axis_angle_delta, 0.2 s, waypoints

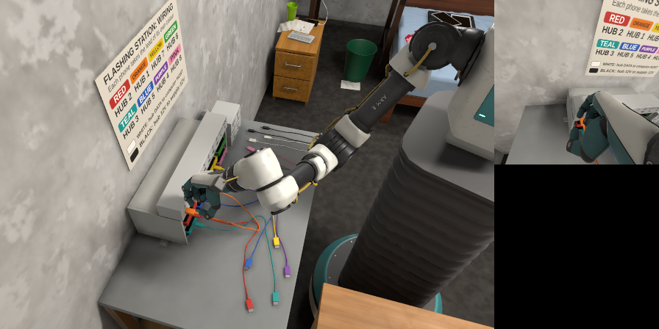R 531 -477 1039, 45 -9 -89, -12 -99 3, 11, tips 17 29 107, 17 65 108, 6 44 74, -10 40 66, -21 39 59. Base. Camera 842 -97 1768, -52 -38 -76, -59 81 0

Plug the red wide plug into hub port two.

position: 0.0 0.7 -1.0; rotation: 0.07 -0.05 1.00 3.0; gripper: 1.1; thumb: 0.0 0.0 0.0; index: 0.0 0.0 0.0; middle: 0.0 0.0 0.0; ring: 0.0 0.0 0.0; little: 0.0 0.0 0.0
base: 0.0 0.0 0.0
